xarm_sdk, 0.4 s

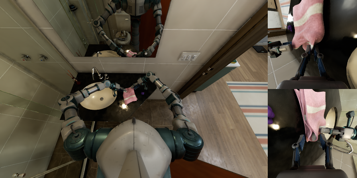R 515 2 930, -28 73 -62, -21 58 78, 49. L 490 104 912, 4 -71 -70, -4 70 -71, 9. Base. Head 0 62. Camera 54 1 1771, 47 0 -88, 0 -100 0
right.set_servo_cartesian([514.9, 1.9, 930.4, 128.4, -0.5, -159.5])
right.set_gripper_position(434)
left.set_servo_cartesian([489.7, 103.8, 912.4, -134.8, 0.1, -176.5])
left.set_gripper_position(80)
base.move(0.0, 0.0, 0.0)
head.move(0.0, 61.9)

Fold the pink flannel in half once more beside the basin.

right.set_servo_cartesian([512.6, 9.6, 923.6, 128.4, -0.5, -159.6])
left.set_servo_cartesian([489.7, 103.8, 912.3, -134.7, 0.0, -176.3])
left.set_gripper_position(47)
base.move(-0.1, 0.0, 0.0)
head.move(0.1, 61.9)
